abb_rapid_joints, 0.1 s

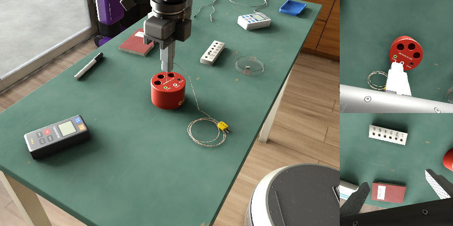R joints 102 23 -110 87 -75 12 154, 575 -206 167, 0 0 -100, 0 100 0, 110. L joints 99 -9 -127 56 -62 28 -50, 620 29 117, 0 0 -100, -49 -87 -1, 0. Torso joints 752. Camera 610 595 493, 0 -74 -68, -100 -2 2
T_ROB_R: MoveAbsJ [102.1,23.1,-110.0,87.4,-75.4,11.8,153.8], vmax, fine, tool0;
T_ROB_R: g_MoveTo 110.0;
T_ROB_L: MoveAbsJ [99.0,-8.8,-126.8,55.9,-61.8,27.8,-50.3], vmax, fine, tool0;
T_ROB_L: g_MoveTo 0.0;
Set_torso [752.4];

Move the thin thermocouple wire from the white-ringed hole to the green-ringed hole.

T_ROB_R: MoveAbsJ [102.1,23.2,-109.9,87.5,-75.4,11.8,153.9], vmax, fine, tool0;
T_ROB_L: MoveAbsJ [98.7,-9.4,-127.7,54.1,-61.7,28.8,-51.3], vmax, fine, tool0;
T_ROB_L: g_MoveTo 0.6;
